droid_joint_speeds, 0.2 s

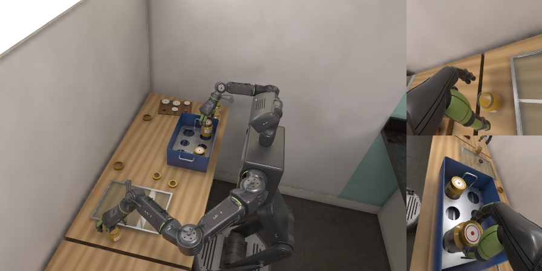R joints 110 102 -109 114 115 -68 -52, 330 -393 155, -1 0 -100, 51 86 0, 51, tips 14 13 124, 23 80 125, 6 80 125, -10 43 56, -22 41 51. L joints 78 54 -83 86 48 -71 69, 597 367 106, 0 1 -100, -87 -50 0, 90, tips 15 6 124, 23 -99 125, 6 -99 125, -10 -40 66, -21 -39 60. Torso joints 465. Base. Camera 166 1019 1348, 9 -73 -68, -97 -21 9

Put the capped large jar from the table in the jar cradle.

[-0.03, -0.02, -0.04, -0.02, -0.01, 0.06, -0.03, 0.63, 0.000, 0.000, 0.000, 0.000, 0.000, 0.000, 0.000, 0.000, 0.000, 0.000, 0.000, 0.000, 0.000, 0.000, 0.000, -0.03, -0.01, 0.00, -0.03, -0.02, 0.03, 0.01, 0.08, 0.000, -0.012, 0.000, 0.000, 0.013, 0.000, 0.000, 0.012, 0.000, 0.000, 0.000, 0.000, 0.000, 0.000, 0.000, 0.000, 0.000, 0.000, 0.00]
